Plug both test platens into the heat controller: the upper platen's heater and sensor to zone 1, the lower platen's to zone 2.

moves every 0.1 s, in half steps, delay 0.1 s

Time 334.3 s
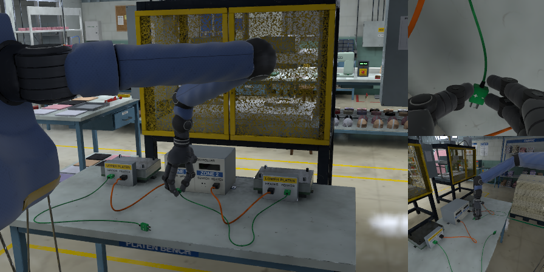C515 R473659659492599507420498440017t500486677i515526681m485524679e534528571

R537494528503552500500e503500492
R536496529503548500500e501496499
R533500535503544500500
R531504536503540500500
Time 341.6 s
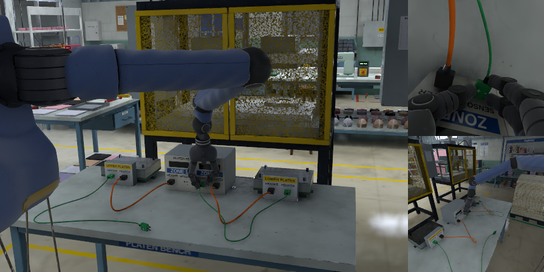C515 R496664689501597524400500503015t500489676i515527684m485525679e532535576

R500496500
R497496497501504499500
R497496497
hold
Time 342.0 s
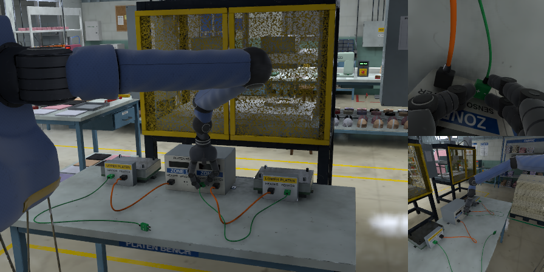C515 R496664688500597523400500502015t500488676i515527684m485525679e532535576

hold
R499496496
R497498494
Rm500481493
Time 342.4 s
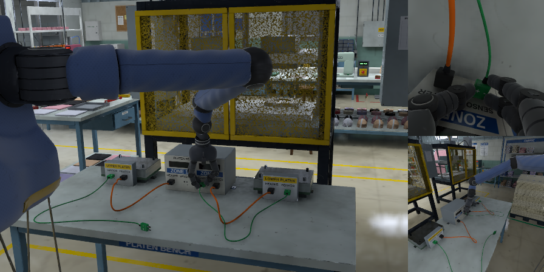C515 R496663688501597524400500502013t500488676i515526684m485522678e533535575

Rt500506498i499495499
Rt500505498i499495499m501483494
Ri499495499m501483494
Rt500504499i498495499m502483494
R500502494t500503499i498496499m502484494
hold
R499504493
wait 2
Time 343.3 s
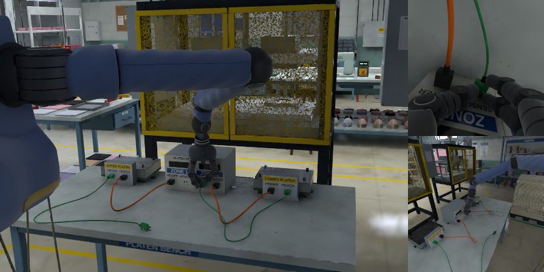C515 R495663688501597524400500503007t500493674i515525684m485519678e533535575

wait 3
R496500496500500500500t500502499i500498499m500492497
R494496500t500501500i500501500m500501500e495494510
R492494500496506501500t500499500i500502500m500502500e491496520
R487496498490512501500t500497500i500504500m500504500
R486504497486516502500t500496500i500505500m500505500
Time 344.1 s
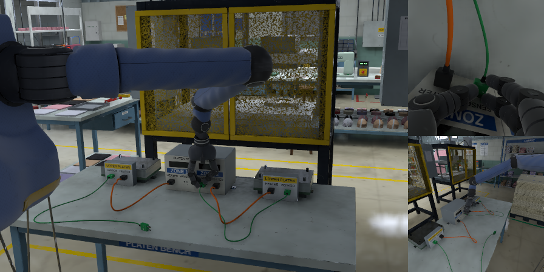C515 R495662688501597523400500504008t500492674i515525684m485519678e532533576

R489508494483520502500t500489501i500508498m500508500
R492510494484518501500t500480501i500507496m500512500
R495510494490512501500t500477502i500502496m500508500
R499506496493506501500t500479502i500498497m500503500
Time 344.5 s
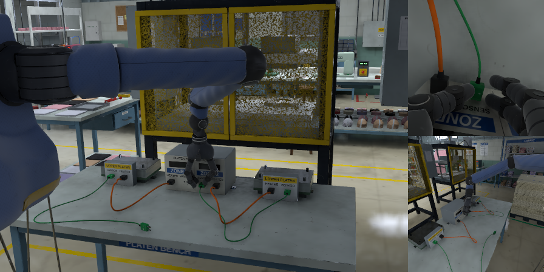C515 R493663687502599513401500516024t500483674i515532682m485528678e529534583

Rt500493501i500497498m500497500
Rt500500501i500497499
R499496499t500502501
Rt500499501i500489500m500489500
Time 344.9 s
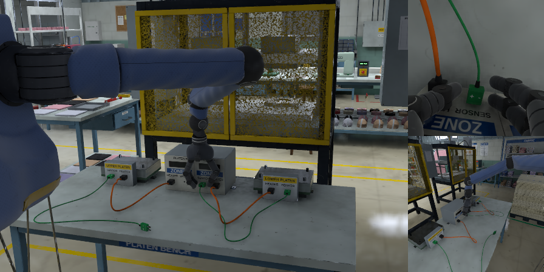C515 R493664687502599510402500519040t500467676i515530679m485529678e528534585

Rt500509500m500484496
Rt500518498i500489500m500484496
Rt500519497i500488498m500483493
Rt500519496i500489498m500482493
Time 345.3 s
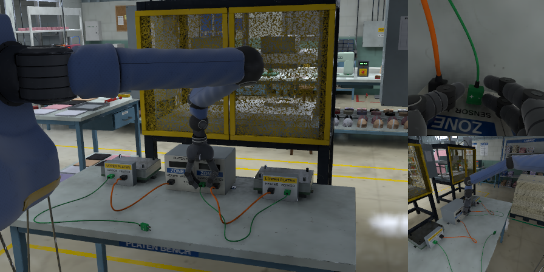C515 R493664687502599510402500519022t500475676i515520679m485519677e528534585

Rt500520494
Rt500520494i500491498
Ri500486496
Ri500485495m500481492
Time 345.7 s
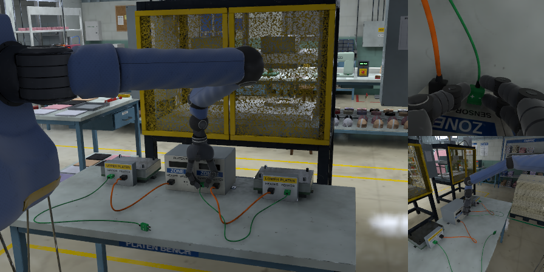C515 R493664687502599510402500519014t500480677i515514679m485520677e528534585

Ri500483493
Ri500482492
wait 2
R497498497
R496498496
hold
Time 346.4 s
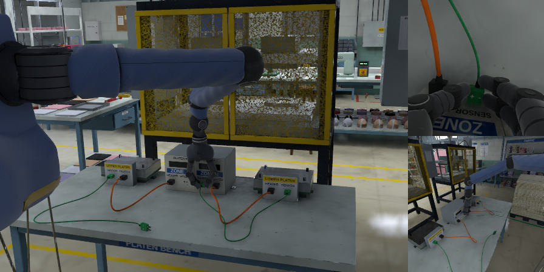C515 R493664687502599510402500519014t500480678i515513679m485520677e528534585

hold
R496496496
hold
hold
R496498493
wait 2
R497496497t500499498i500509499m500500501
R499496499t500490498i500519499m500510501
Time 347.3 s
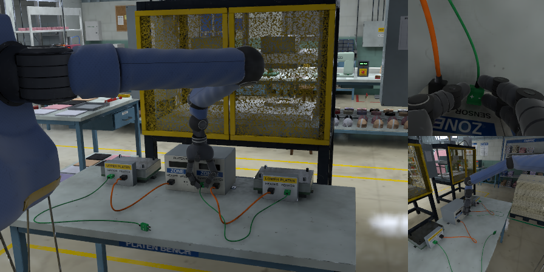C515 R493664687502599511402500519014t500480678i515512678m485520677e528534584

Rt500488497i500522499m500511501
R497498500i500514501m500511501
R497498500t500497500i500503500m500503500
Rt500501501i500497501m500499500
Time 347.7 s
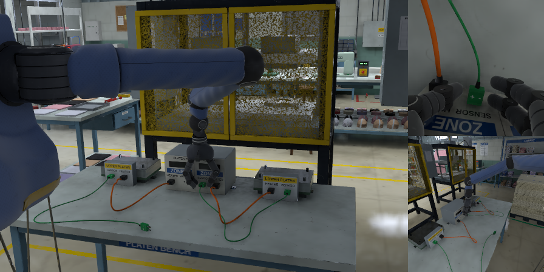C515 R493664687502599510402500519040t500468675i515532678m485530678e528534585

hold
hold
hold
hold
R496474493
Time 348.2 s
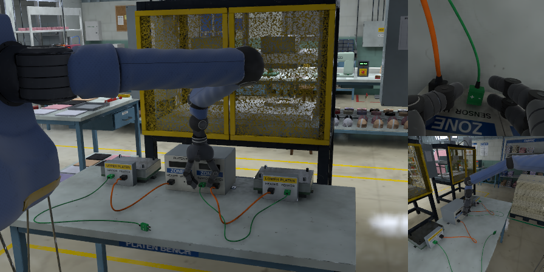C515 R493664687502599510402500519036t500470676i515528678m485529678e528534585

R492448483
R486426461e519464465
R476420440500504500500
R461434424500522500500
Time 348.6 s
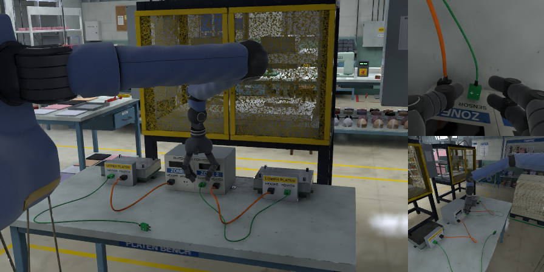C515 R492654682502599511402500519036t500470676i515528678m485529678e530530580

R450458415499540501500
R447482418496552501500
R447494429496556501500
R448504433497556503500e502504493
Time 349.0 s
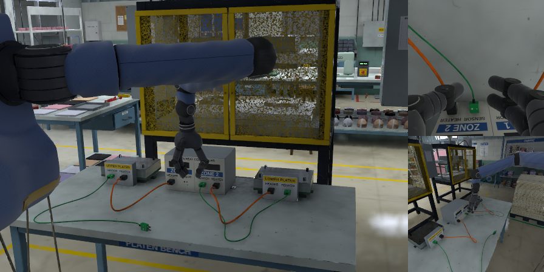C515 R484646667504599510409500542036t500470676i515528678m485528678e534527571

R448504433497556503500
R450502432497556503500e496476504
R448502433497556503500e497478506
R448500436497556503500e497486506
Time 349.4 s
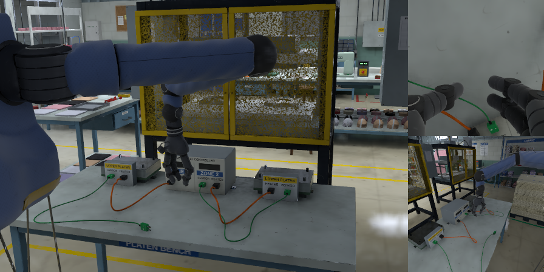C515 R474647653507600507434499575036t500470676i515528678m485528678e535526570

R451502433497558503500e496486507
R451502433497558503500e498484504
R451502433498556504500e499496501
R450502435498556504500
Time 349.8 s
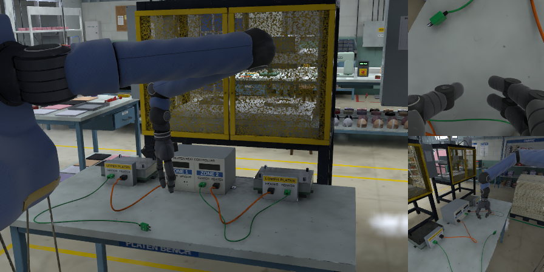C515 R463648638507600503475499597036t500470676i515528678m485528678e534522572

R450502435500556503500
R448508431500556503500
R451508433500552503500
R465508454499534501500e504528493
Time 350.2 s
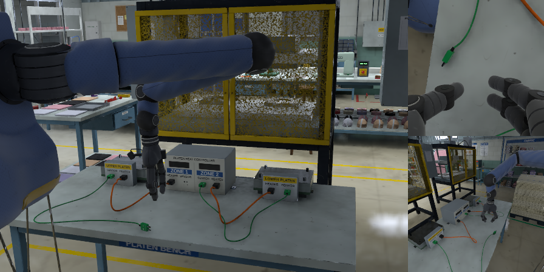C515 R452649624506600501515498599036t500470676i515528678m485528678e534524572

R481506477499516501500
R489506488499506501500
R492504491499504501500
R490506490
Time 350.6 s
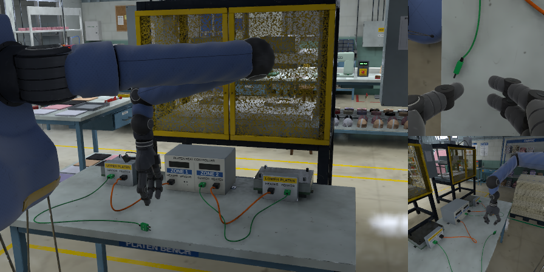C515 R449651619505600500527499596036t500470676i515528678m485528678e534528573

R490506490500504500500
R490506490
R490506490500504500500
R490506490500504500500
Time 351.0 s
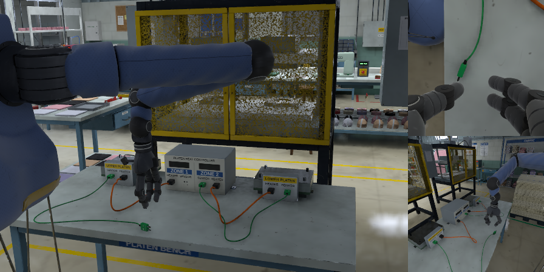C515 R447653617505600499529499596036t500470676i515528678m485528678e533530573

R490506490500504500500
R488506490e503522492
R485506490500502500500e508552482
R488508490500504500500e511582468
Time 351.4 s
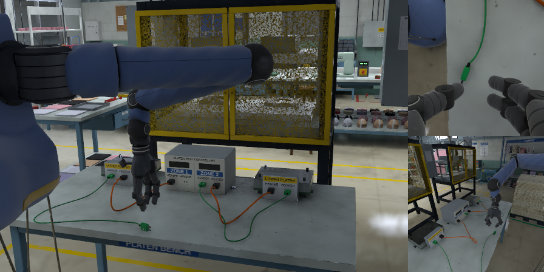C515 R446655615505600499531499595036t500470676i515528678m485528678e533532574

R496508487500504500500e508598456
R495514483e508578459
R489530477e504560472
R486526483e502536484
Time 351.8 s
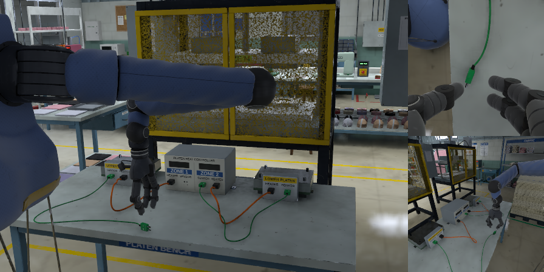C515 R444658612504600499533500594036t500470676i515528678m485528678e534549568

R492512491e502520487
Re505504487
hold
hold
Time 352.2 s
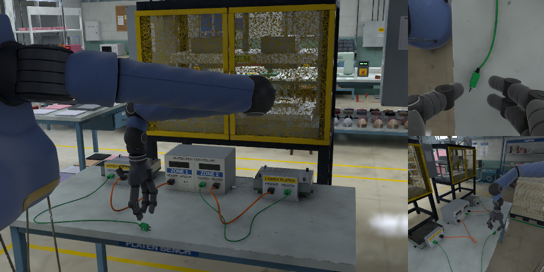C515 R443661610504600499533500594036t500470676i515528678m485528678e534554567

hold
R488514508500502500500
R481532515e490534510
R484542512499502499500
R496538507e496514504
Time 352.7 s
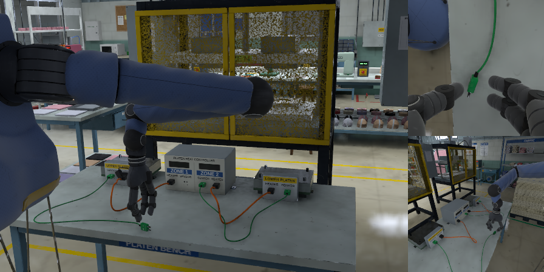C515 R442664612504600499534500594036t500470676i515528678m485528678e532557569

R504518510e503482503
R511500517e506464503
R514492520e507454504
R516494523e506456503
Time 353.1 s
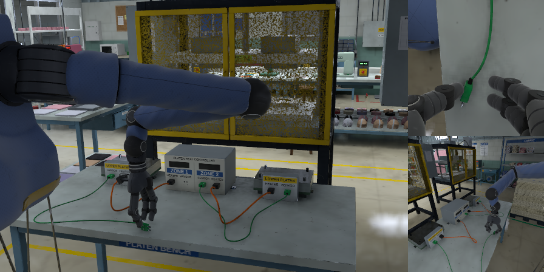C515 R443669615505600498535500594036t500470676i515528678m485528678e531556572

R518498525e506464500
R515498522e504472499
R509490516e504472499
R504482507e503470500
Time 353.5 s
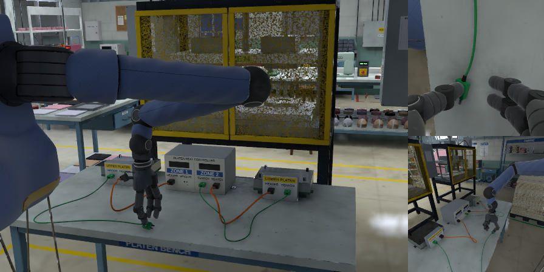C515 R446669620505600498535500594036t500470676i515528678m485528678e532548574

R493478493e501464504
R485480478e503476500
R480484473e503490497
R477494470e501500499
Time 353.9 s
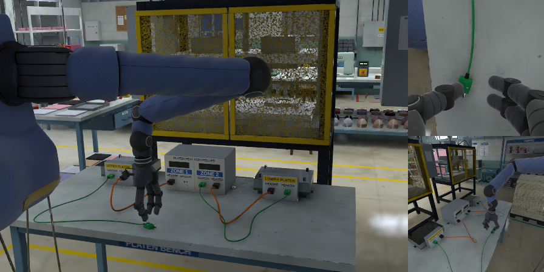C515 R446666619505600499535500594036t500470676i515528678m485528678e532541576

R484498480e501500499
Re502502496
hold
hold
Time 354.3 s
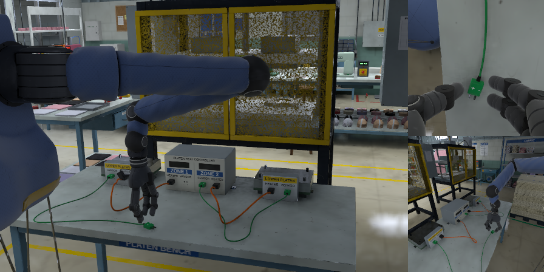C515 R443665615505600499535500594036t500470676i515528678m485528678e531541577

hold
R499502499
R499506499501500501500
R499510499
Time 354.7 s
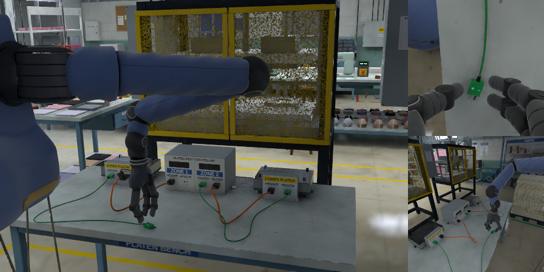C515 R443666615505600498535500594036t500470676i515528678m485528678e531541577

R500510500501498501500
R500510500501498501500
R499508499
R500508497501500501500
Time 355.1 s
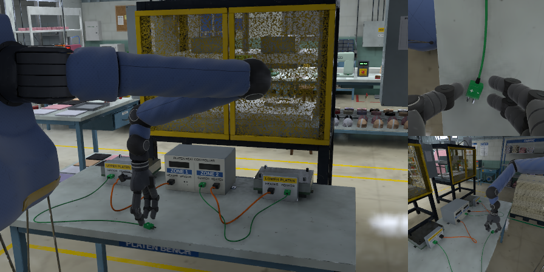C515 R444668615503600499534500594036t500470676i515528678m485528678e532543575

R499510499
R499510499501500501500
R497508500
R499508499
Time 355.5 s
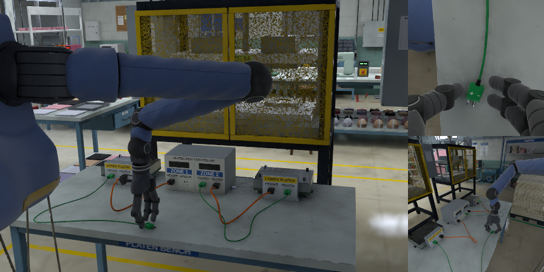C515 R444671615502600500534499594036t500470676i515528678m485528678e532545574

R497508497
R497508497
R497506500
R497506500
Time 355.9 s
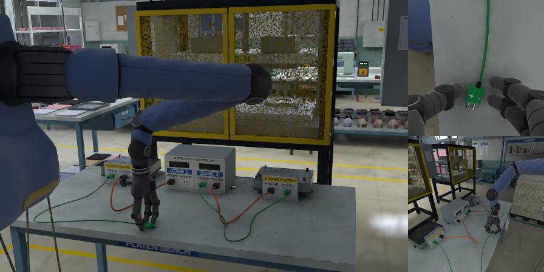C515 R444673615502600500534499594036t500470676i515528678m485528678e532546573

R499498499
Rt500501500
R496498498
hold
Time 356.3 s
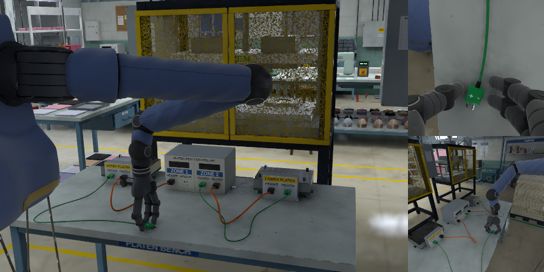C515 R444674615502600500534499594035t500470676i515528678m485528678e532547573

hold
hold
Ri500501500
R499500499t500500501
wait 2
Rt500499500i500490501m500487498
Rt500514500m500484496
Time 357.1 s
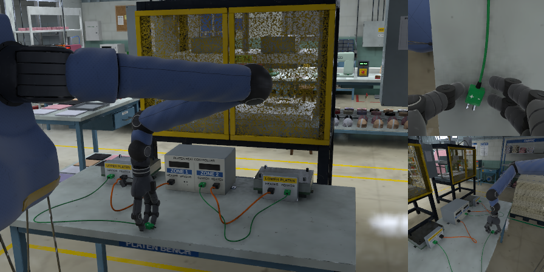C515 R444673615502600500534499594035t500471677i515528678m485528678e532547573

Rt500518498i500490501m500484496
Ri500490500m500485495
Ri500489499m500484494
Rt500509497i500489499m500482493
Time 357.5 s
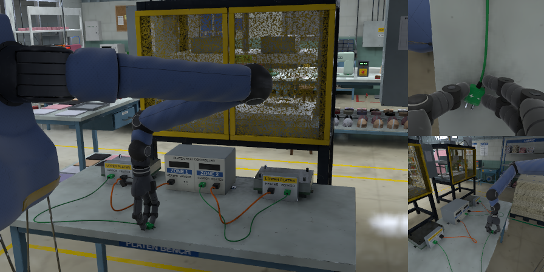C515 R444673615502600500534499594017t500480678i515518679m485519677e532546573

Ri500491499
Ri500494499
Ri500495499m500485493
Rt500511496i500496499
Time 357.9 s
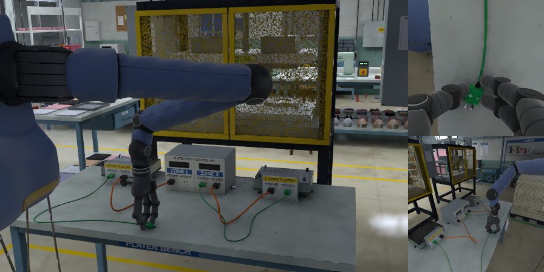C515 R444673616502600501534499594016t500478678i515515680m485517676e533546573

hold
hold
R497482500499496499500
R500462506499492499500
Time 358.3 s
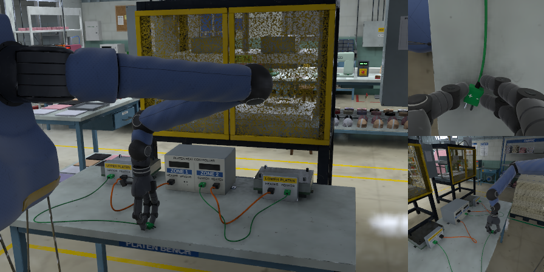C515 R444673615502600501534499594016t500478678i515515680m485517676e533546573

R506448521499480499500i500495499
R512448536497466500500i500493499
R516460546497454500500i500492499e501470501
R518476549499450499500i500492498e498474507
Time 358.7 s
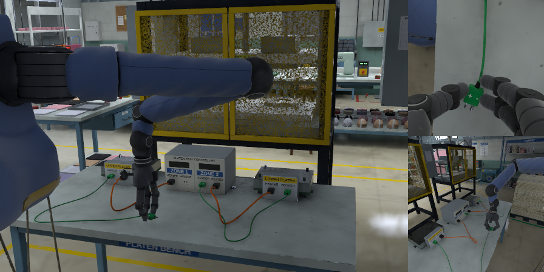C515 R446664619502600500520499598016t500477678i515515681m485517676e533541573

R520488550499448499500e497484508
R522492553499446499500e497488508
R524492552499444499500e498488507
R523492550499444499500e500490506
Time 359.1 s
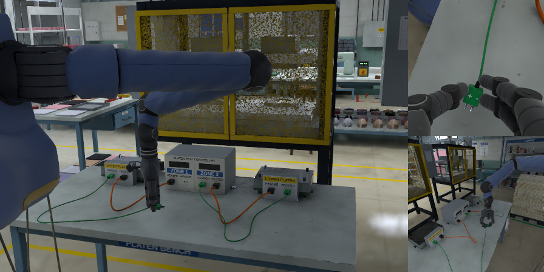C515 R450661630502600500482501598016t500477678i515514681m485516676e532537576

R521490552500444500500e497488508
R521490552501446499500
R521492552500446497500
R521488554500444497500
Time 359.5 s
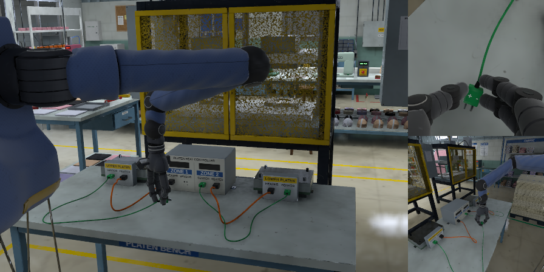C515 R456661641503600500445501583016t500477678i515514681m485516676e531534578

R521492552500444497500e494486517
R523492550500446497500
R521492552500446497500
R520494553500446497500
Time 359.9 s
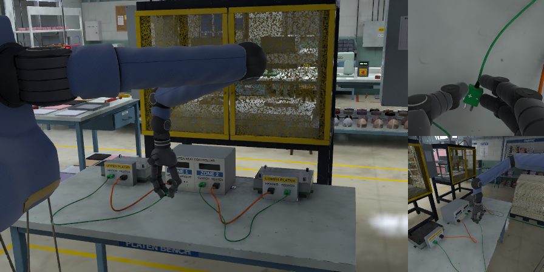C515 R461659653504600501417503555016t500477678i515514681m485516676e529531583

R522496561501450499500
R522500567501456499500e486494526
R521506569501464499500e479494533
R518508568501472499500e478498538
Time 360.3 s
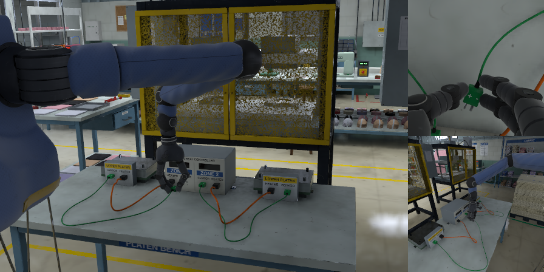C515 R466659666504600502402503522016t500477678i515514681m485516676e526530588

R515512563501480499500e479508533
R514506561501486499500
R510514551501488499500
R509506547503490500500
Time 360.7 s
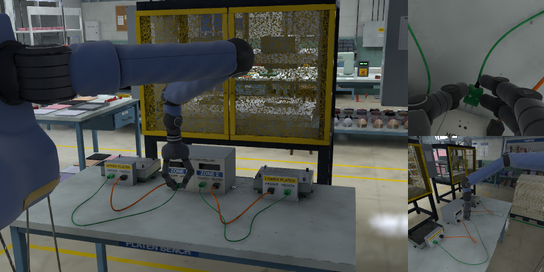C515 R470662679504600502400504505016t500477678i515514681m485516676e521529596

R503502527
R500498508501498499500
hold
hold
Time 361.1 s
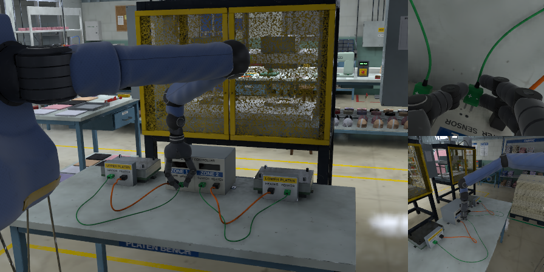C515 R471663686503600503400503501016t500477678i515514681m485516676e519530599

hold
R499498499
R499500501
R500502506
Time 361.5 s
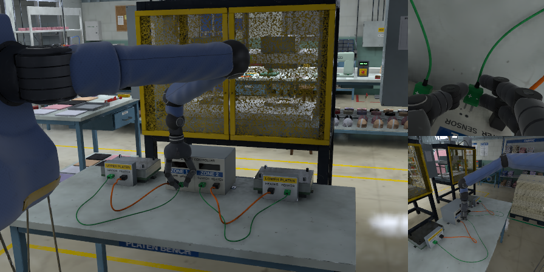C515 R471663686504600503400504501016t500477678i515514681m485516676e519530599

R500502508499502499500
R501500510
R500500508
R501498507501500499500
